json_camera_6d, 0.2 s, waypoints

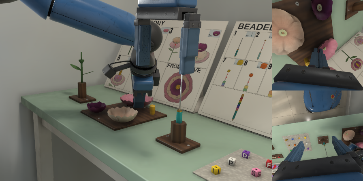R 48 -49 500, -3 97 25, -67 -20 72, 94. L 7 33 812, -8 70 71, -8 -71 70, 5. Base. Camera 265, 3 -97 -25
{"right": {"position": [0.048, -0.049, 0.500], "rotation": [-0.742, 0.146, -0.654, -0.670, -0.199, 0.715], "gripper": 0.094}, "left": {"position": [0.007, 0.033, 0.812], "rotation": [-0.994, 0.004, -0.109, -0.080, -0.711, 0.699], "gripper": 0.005}, "base": [0.000, 0.000, 0.000]}

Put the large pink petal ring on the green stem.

{"right": {"position": [0.048, -0.049, 0.500], "rotation": [-0.742, 0.146, -0.654, -0.670, -0.199, 0.715], "gripper": 0.094}, "left": {"position": [0.005, 0.016, 0.809], "rotation": [-0.994, 0.004, -0.109, -0.079, -0.710, 0.699], "gripper": 0.007}, "base": [0.000, 0.000, 0.000]}
